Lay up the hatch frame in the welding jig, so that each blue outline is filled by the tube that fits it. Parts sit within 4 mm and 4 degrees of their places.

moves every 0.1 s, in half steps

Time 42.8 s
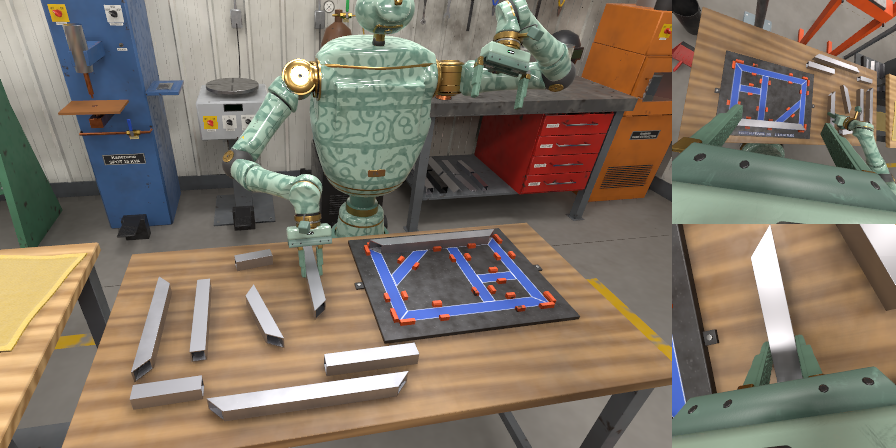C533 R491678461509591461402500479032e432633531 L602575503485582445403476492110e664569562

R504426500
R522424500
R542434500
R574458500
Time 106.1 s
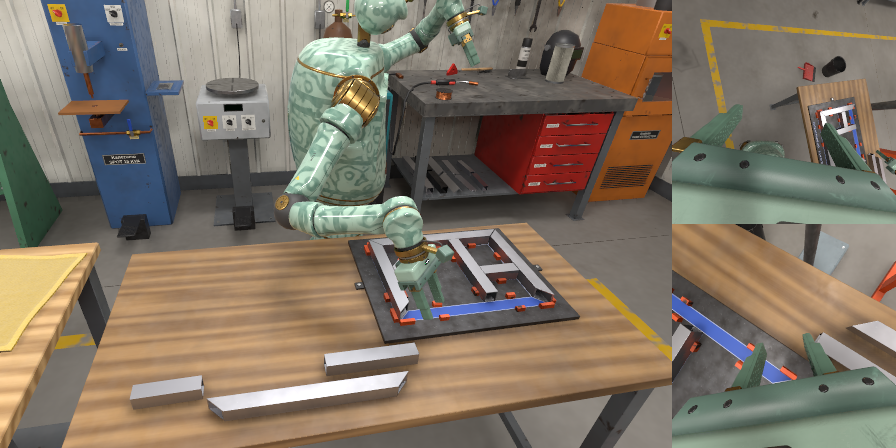C533 R557662411537588472439501421052e479632464 L619575612547582469478476405110e582569689

R450500457502564500500
R448500456502564500500e504508504
R448500458500564502500e508510503
R450500461500564502500
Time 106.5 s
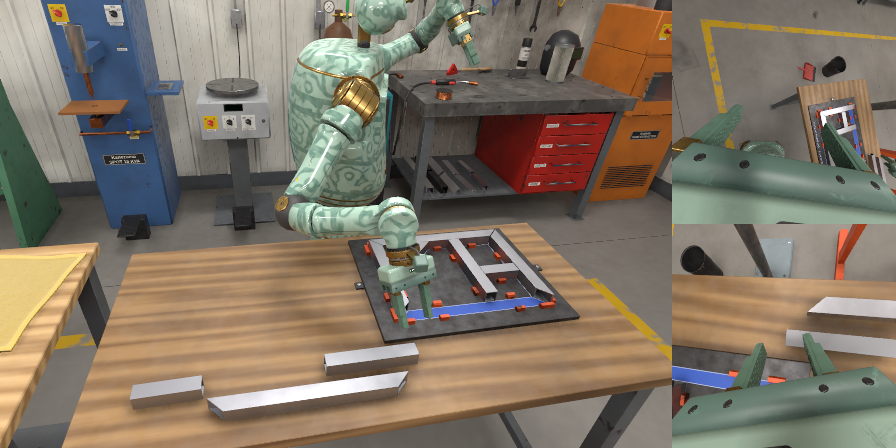C533 R546662402520589458410500457052e479634466 L619575612547582469478476405110e582569689

R452500461500562500500
R452500461500564500500
R452500463502564500500
R451500467502564500500
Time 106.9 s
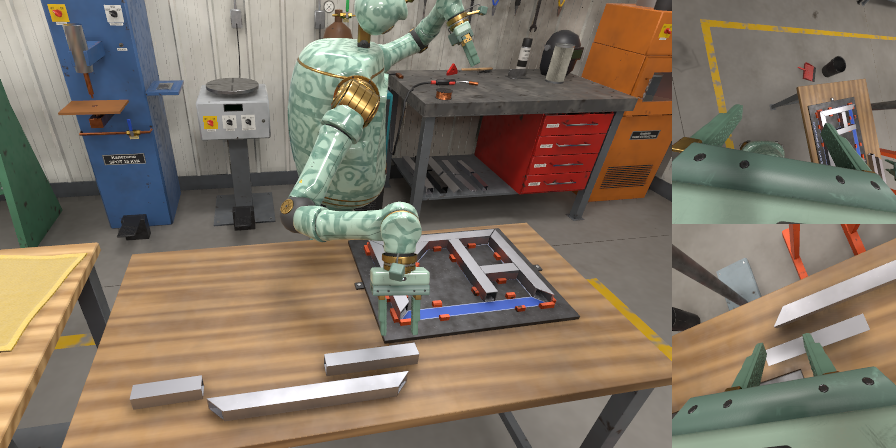C533 R536662394499589454400501503052e483634464 L619575612547582469478476405110e582569689

R451500467500564500500
R453498469500564502500
R455498471502564500500
R455500471500564500500
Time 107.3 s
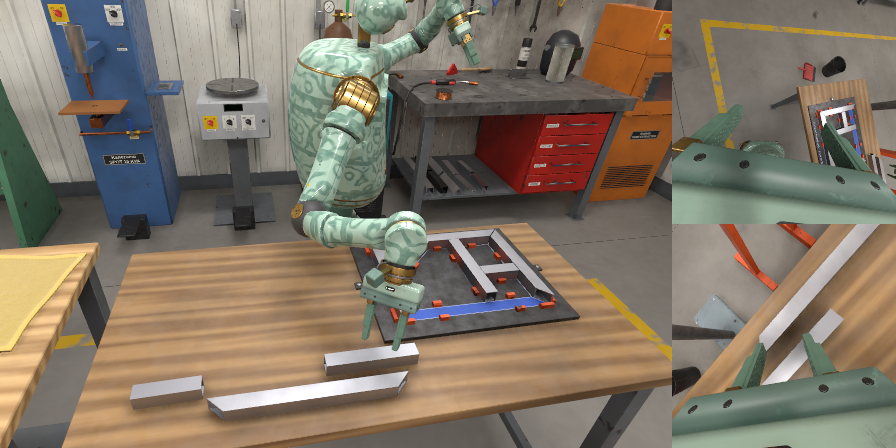C533 R526662388478589460412500548052e490635460 L619575612547582469478476405110e582569689

R455502471500564500500
R456504473500564500500
R458504474500566500500
R460506476502564502500
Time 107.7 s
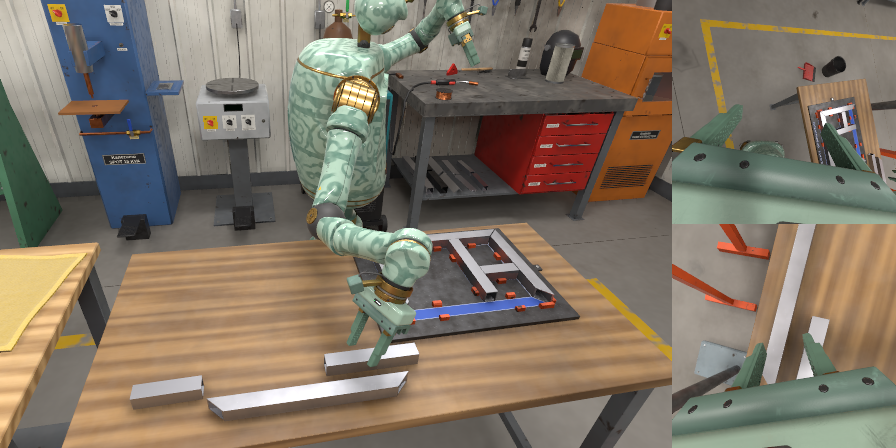C533 R517663382462589475445500583052e499634455 L619575612547582469478476405110e582569689

R464506478502560500500
R468508483500552500500
R475506487500542500500
R483504490498528500500
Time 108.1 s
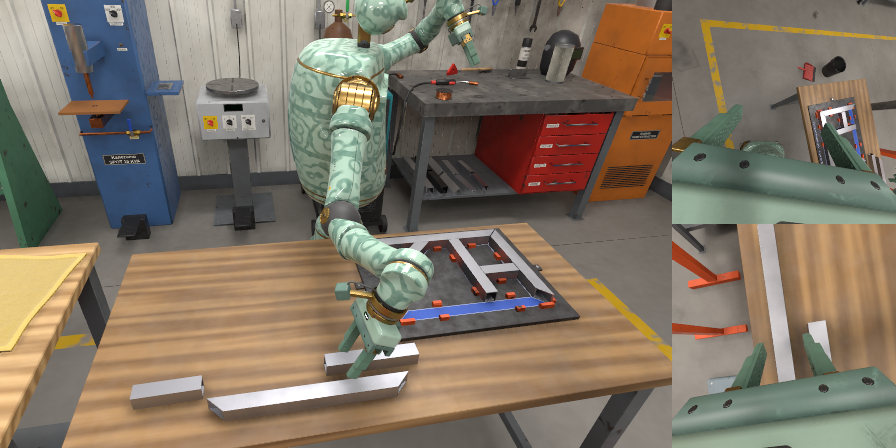C533 R511664379455589490477499597052e508629450 L619575612547582469478476405110e582569689

R491502493498516500500
R496502498
hold
R500500500500500500500
hold
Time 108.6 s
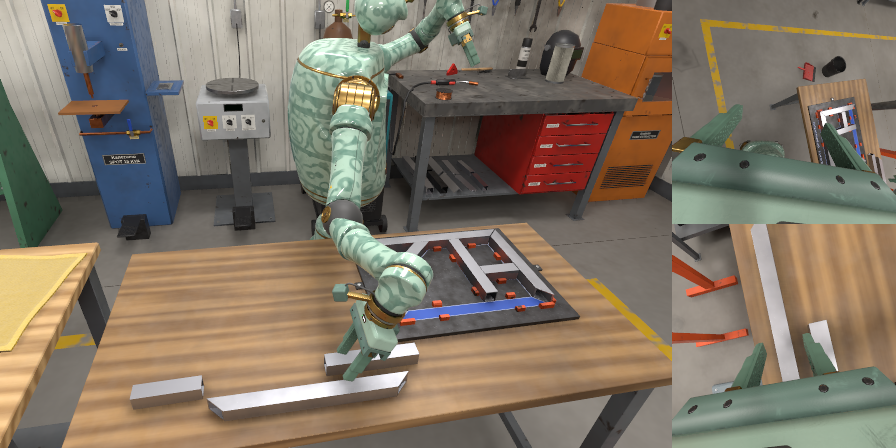C533 R510665378455589492482500598052e509628449 L619575612547582469478476405110e582569689

hold
hold
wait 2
R492508497
R485520492
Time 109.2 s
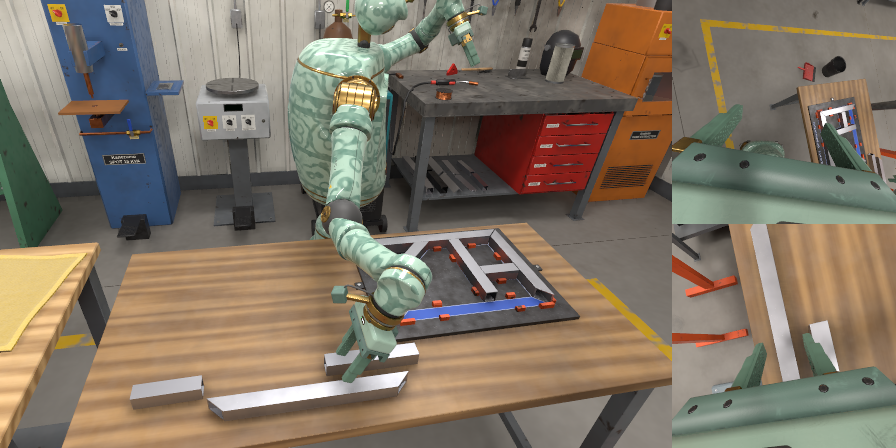C533 R509666377455589492482500598052e508628449 L619575612547582469478476405110e582569689

R467536487500498502500
R453552483
R444560482
R445558486
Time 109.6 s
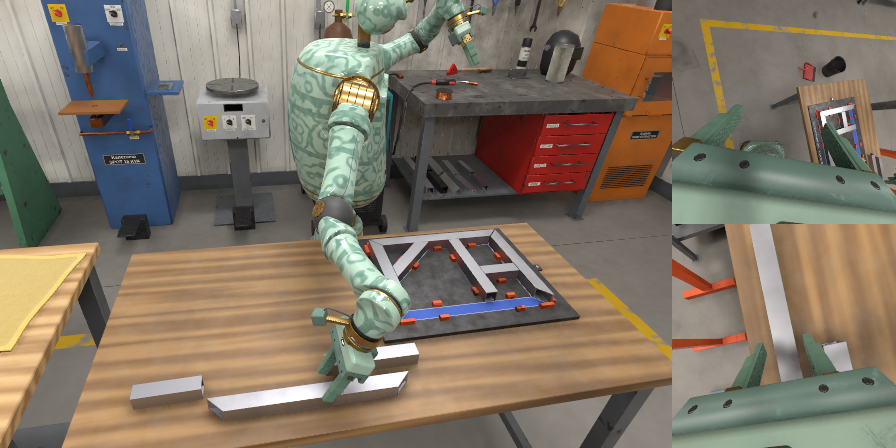C533 R499677374454588492481499598052e503625447 L619575612547582469478476405110e582569689

R459542490
R476524496
R490510499
R498504500498500500500
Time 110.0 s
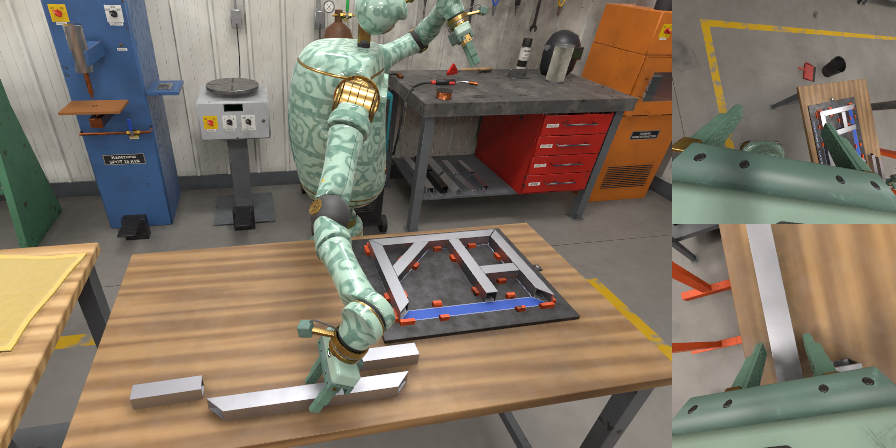C533 R494682373454589492481500598052e501624447 L619575612547582469478476405110e582569689

R500500500
R500498500500500500460
R500500500500500500460
R500500500500500500460
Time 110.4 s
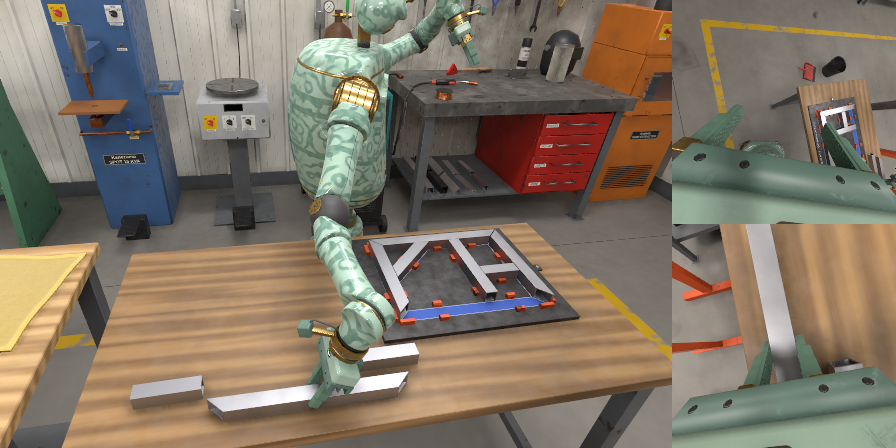C533 R494682373454588491481500598032e501624447 L619575612547582469478476405110e582569688

R500502500500500500490
R500502500500500500490
R500502502500500500490
hold
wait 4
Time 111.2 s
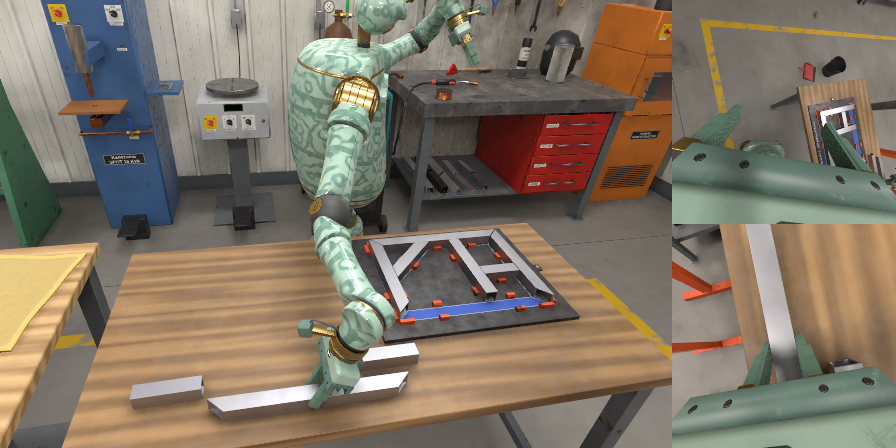C533 R494682373454588491481500598032e501624447 L619575612547582469478476405110e582569688

R498486500e490494501
R498468500
R500444500
R504430502500498500500
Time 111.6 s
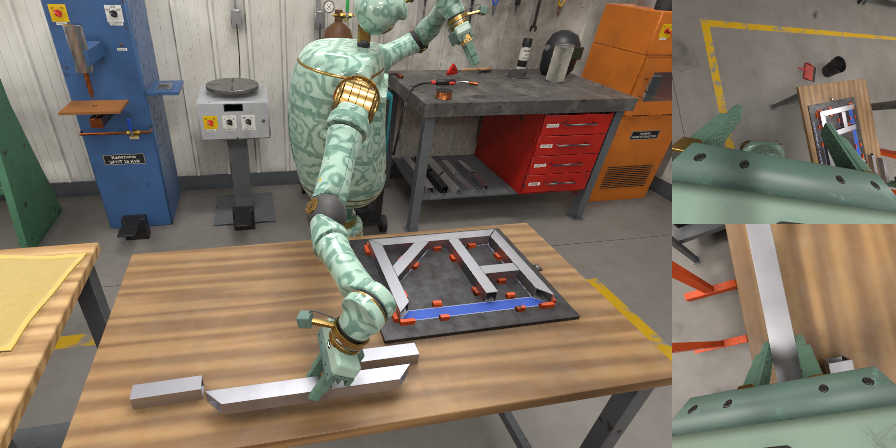C533 R494674373455589491481500598032e499624447 L619575612547582469478476405110e582569689

R511426507500490500500
R519436512500480502500
R536456522500464502500
R551476529500452500500e478534534
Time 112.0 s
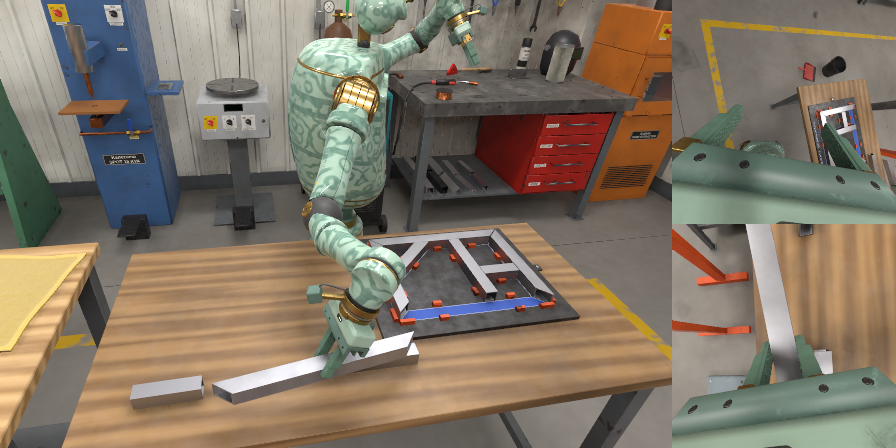C533 R500663376457589482462500592032e497627451 L619575612547582469479476405110e582569689

R561490536500444500500e472532535
R564496539500440500500
R568498539500438500500
R570498539500438500500
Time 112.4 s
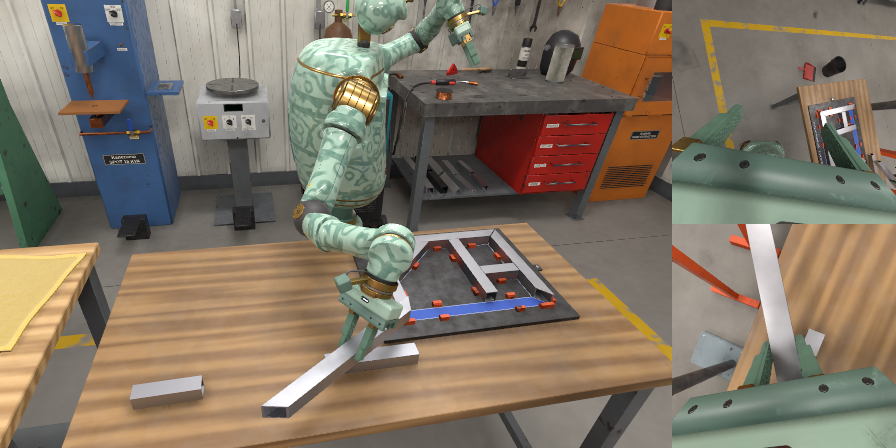C533 R514662384469589465426500567032e491634458 L619575612547582469479476405110e582569689

R570498541500438500500e470508521
R570500541500438500500e470502517
R572498544500438500500e474500515
R572498544500438500500e479498512
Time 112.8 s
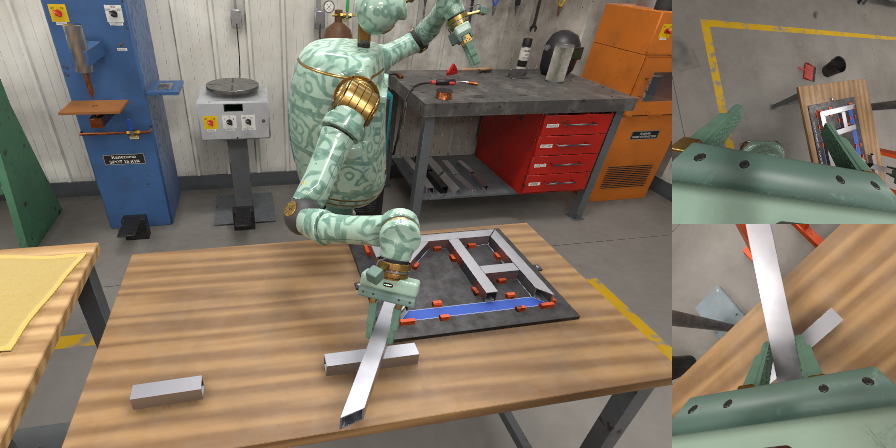C533 R529663393487589455404500527032e485635463 L619575612547582469478476405110e582569688

R574498546500438500500e481496508
R572498544500438500500
R572498546500438498500
R571496548500438498500
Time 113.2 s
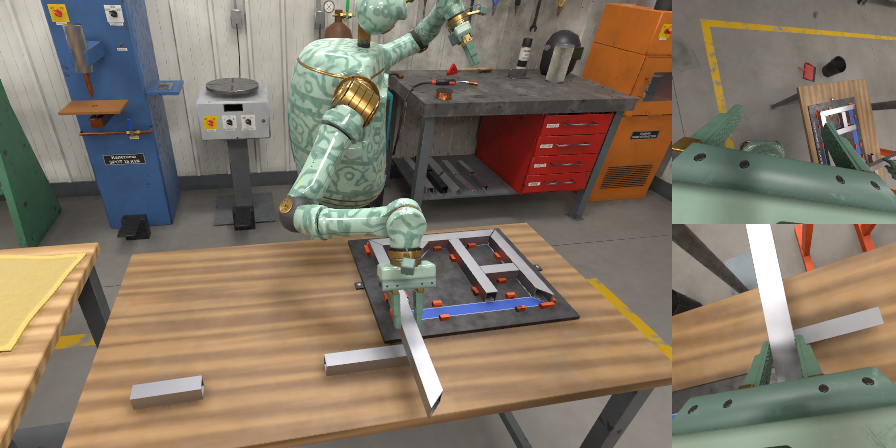C533 R544663402509589455402500482032e481634464 L619575612547582469478476405110e582569689

R571496548500438500500
R571496548500438500500
R571496548500438500500
R571496550498438498500
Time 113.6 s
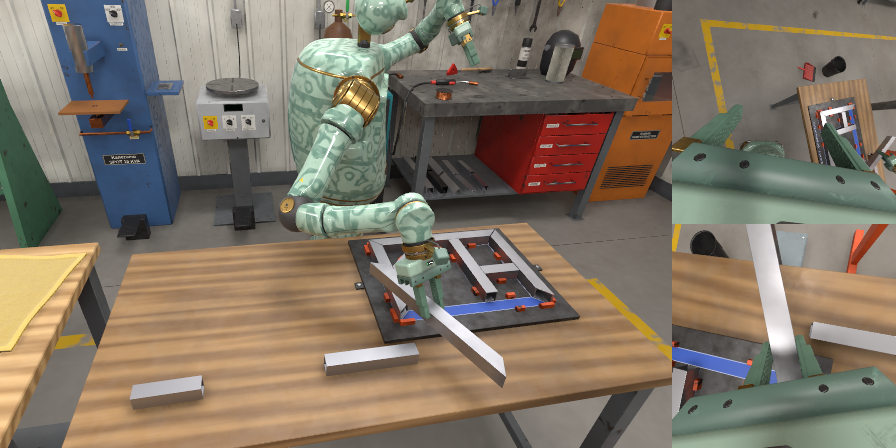C533 R560663412527589464421500439032e482633462 L619575612547582469478476405110e582569689

R569496549498440498500
R569496551500440500500
R567498551500440500500
R567498549500438498500
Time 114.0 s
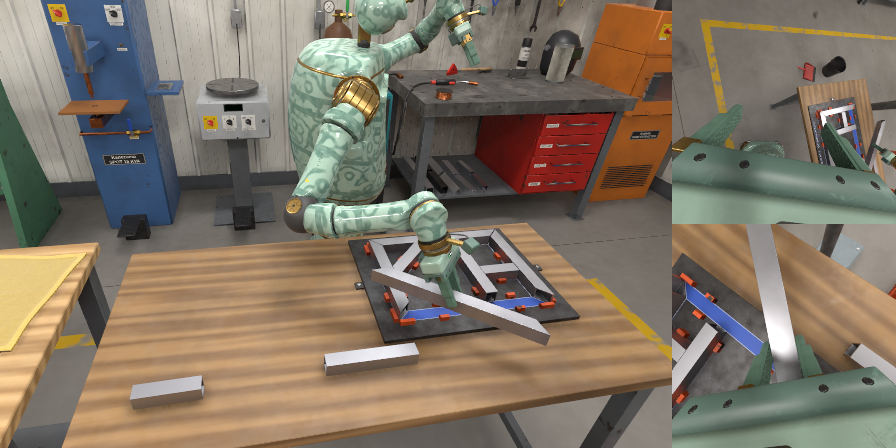C533 R574663423540589480455500411032e485630458 L619575612547582469478476405110e582569689

R567500551500438498500
R565502551498440498500
R560504546498444498500e542496480
R554504544500448500500e544496480
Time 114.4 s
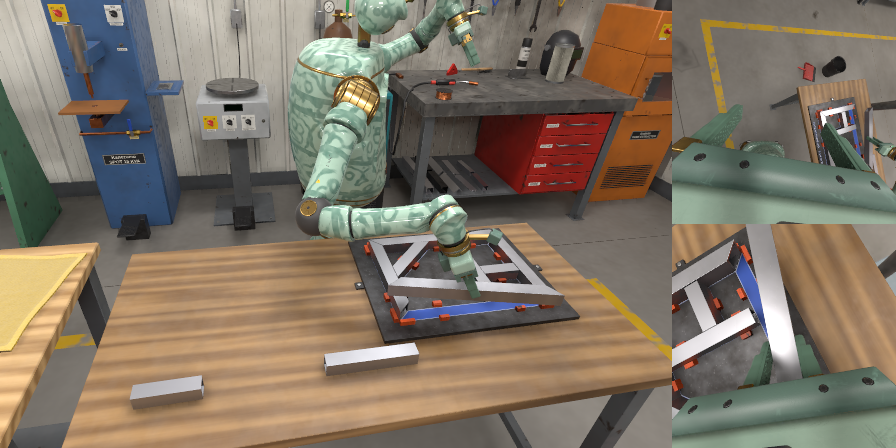C533 R588664433546589499498500400032e493629453 L619575612547582469478476405110e582569689

R543502535500458500500
R532502525500470498500
R519502514500482498500
R509500507
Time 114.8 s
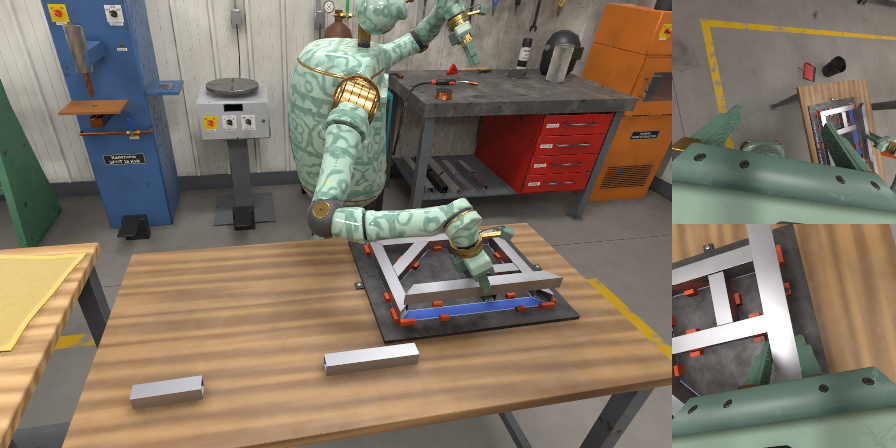C533 R594666438545589509518500402032e499628450 L619575612547582469478476405110e582569689

R502498502500498500500
hold
hold
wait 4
R496510496498500500500
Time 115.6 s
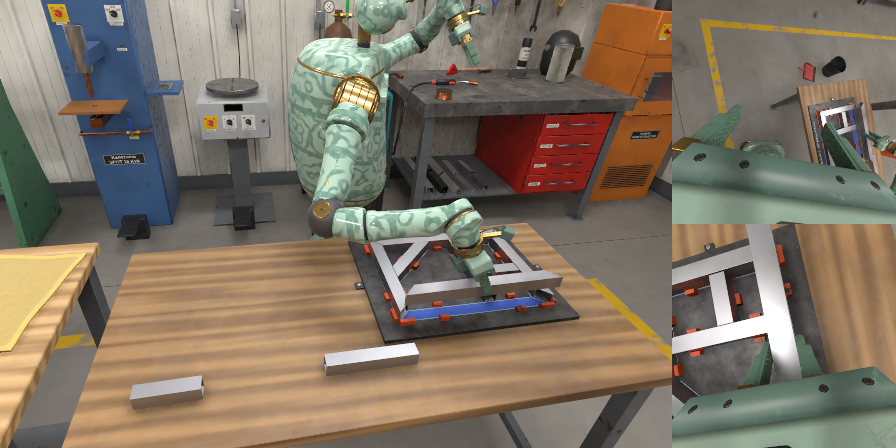C533 R594666438545589509519500402032e500628450 L619575612547582469478476405110e582569689

R493524491496498502500
R493528491
R496526498
R498524502
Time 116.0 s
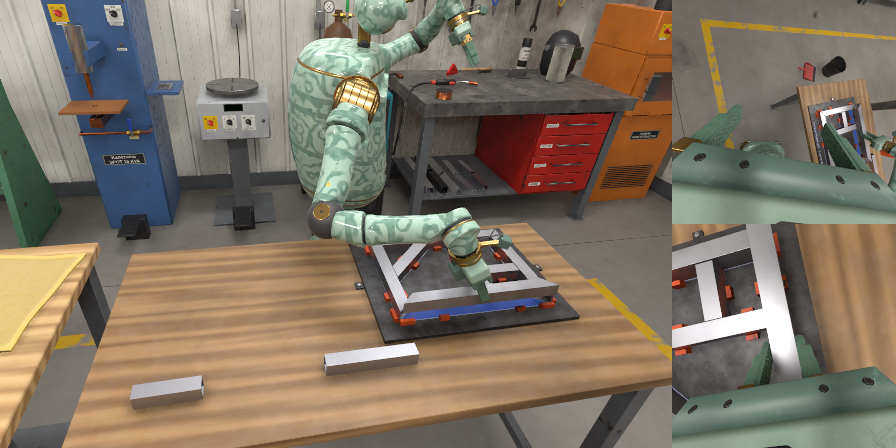C533 R593672437544590508520499402032e500630452 L619575612547582469478476405110e582569689

R498522504
R497518506
R497514506
R498512504
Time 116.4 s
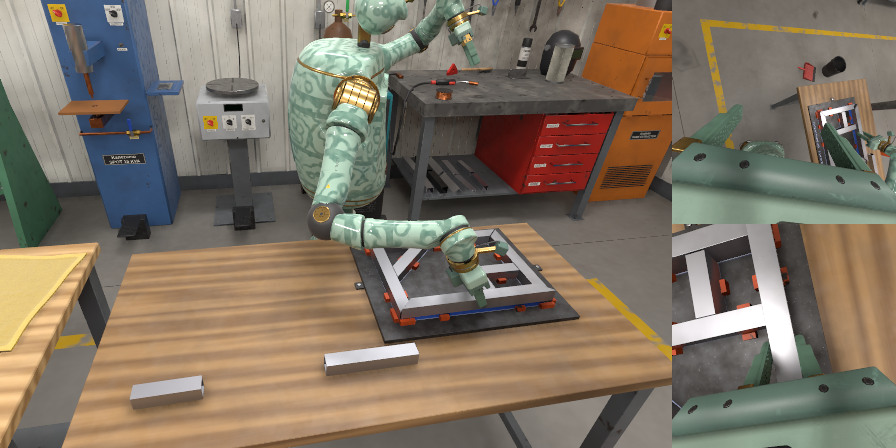C533 R593676438544590508520499402032e499632454 L619575612547582469478476405110e582569689

R500510502
R500510500
R498510498
R500508498
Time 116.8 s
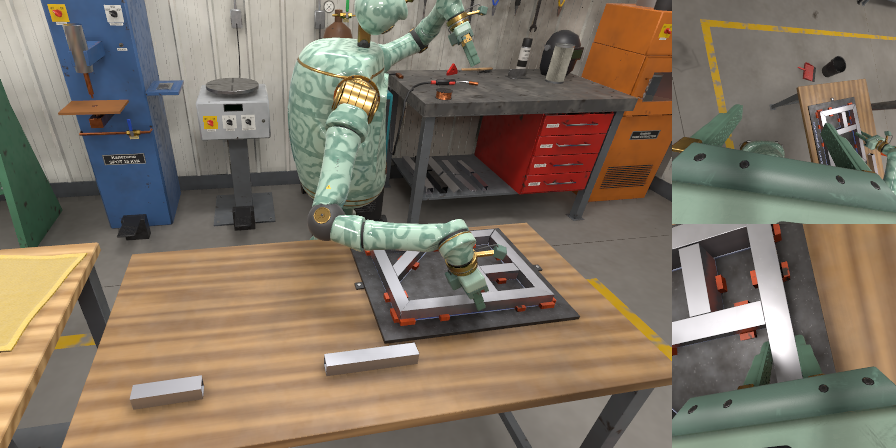C533 R593679438544590508520499402032e500633455 L619575612547582469478476405110e582569689

R500504500
hold
hold
R500498500500500500500
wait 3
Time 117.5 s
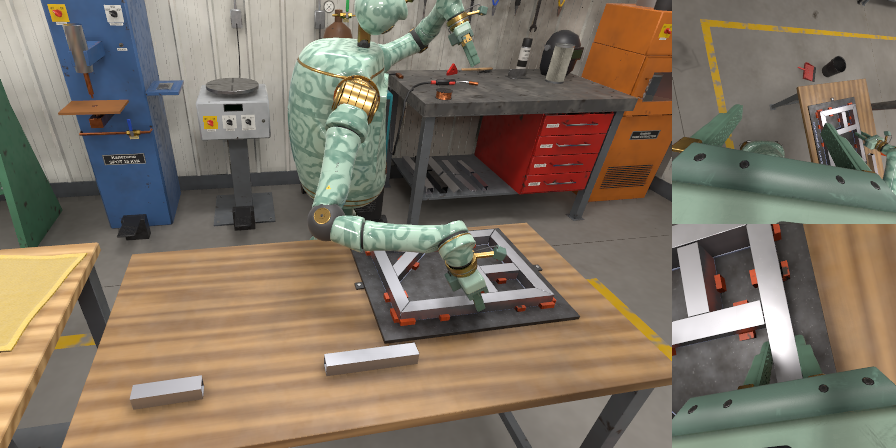C533 R593679438544589508519499402032e500633455 L619575612547582469478476405110e582569689

R500500500500500500514
hold
R498502500
hold
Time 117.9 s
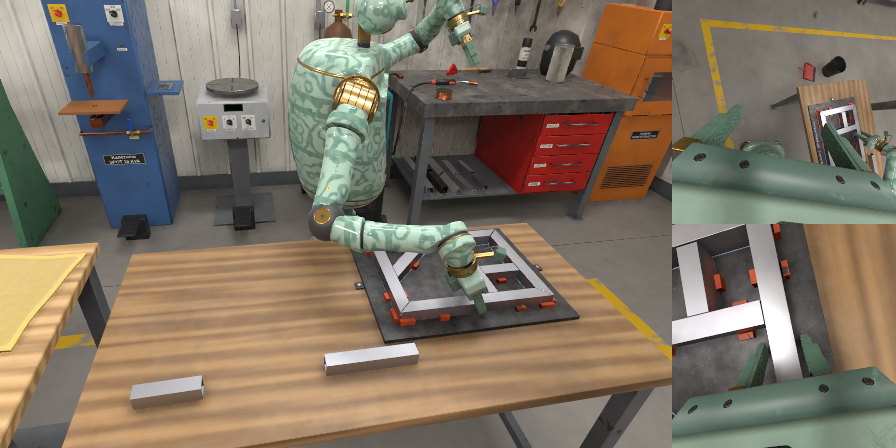C533 R593680438544590508520499402046e500633455 L619575612547582469478476405110e582569689

hold
R500490500
R500476500
R502458496
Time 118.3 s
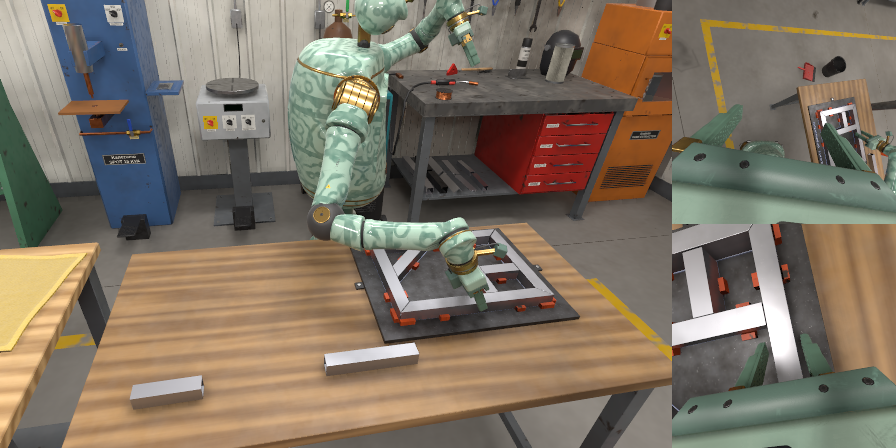C533 R593676438544590508519499402046e499632454 L619575612547582469478476405110e582569689

R509446493500502500540
R524442480500504500540
R542444466500504500540e545468468
R555442455500506500524e560466466
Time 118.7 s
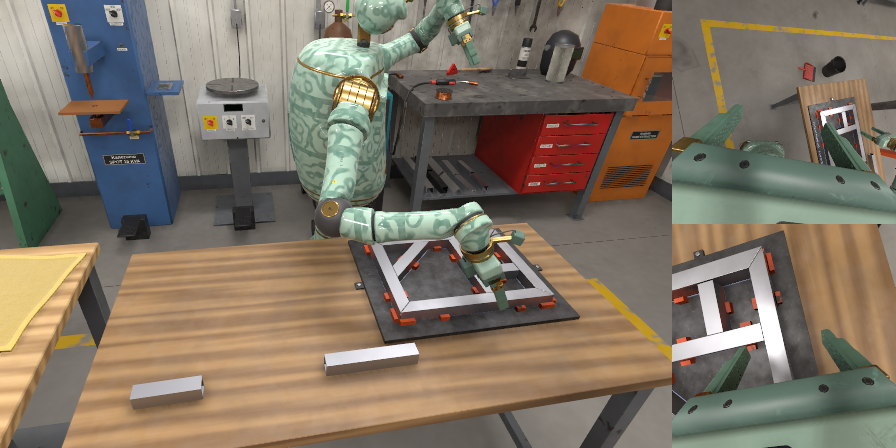C533 R599665433544590507517499401109e504626448 L619575612547582469478476405110e582569689

R557436452500508500500e564460466
R551420457500506500500e558450468
R540404468500504500500e545440468
R522412480e529448475
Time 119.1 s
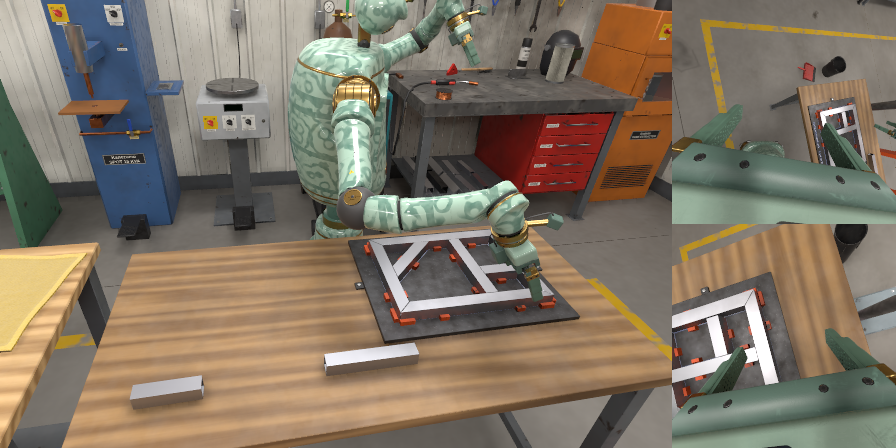C533 R609647424544590505513499401110e516615441 L619575612547582469479476405110e582569689

R511430489498502500500
R504460496
hold
hold
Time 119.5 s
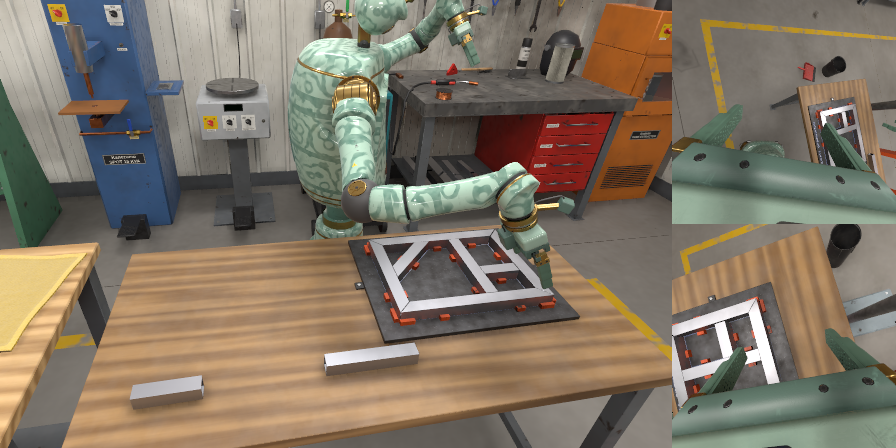C533 R610640423544590504512499401110e518609438 L619575612547582469478476405110e582569689

hold
hold
hold
hold
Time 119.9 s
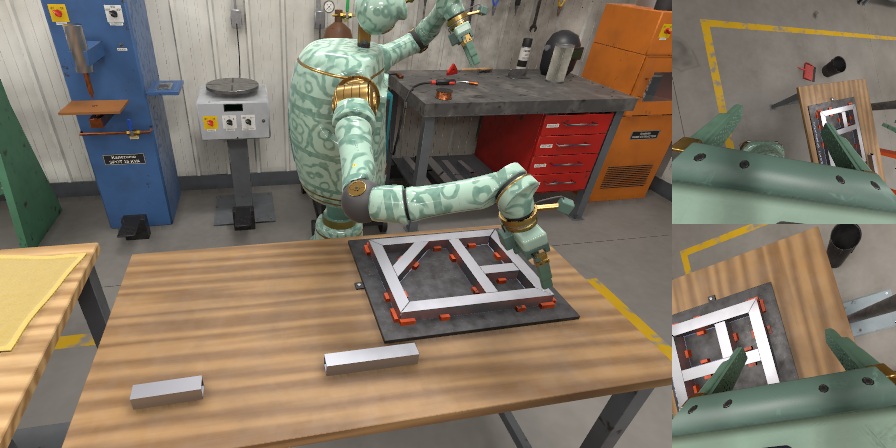C533 R610640423544590504512499401110e518610438 L619575612547582469478476405110e582569689

R498498500
hold
hold
hold
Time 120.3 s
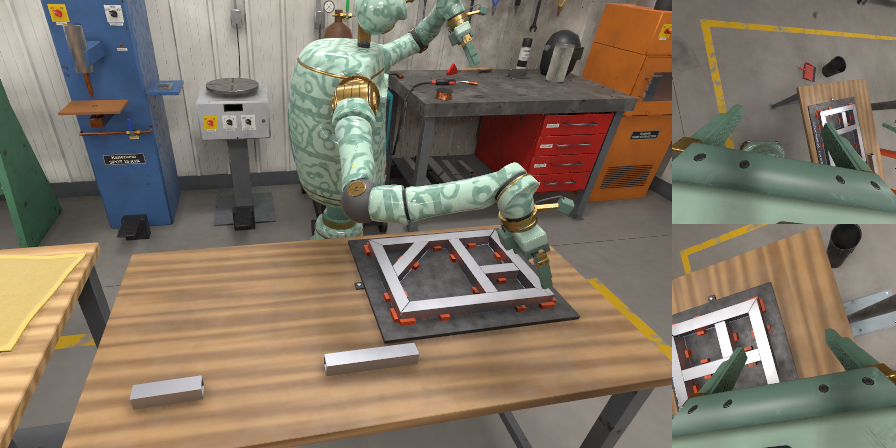C533 R610640423544590504512499401110e518610438 L619575612547582469478476405110e582569689

done
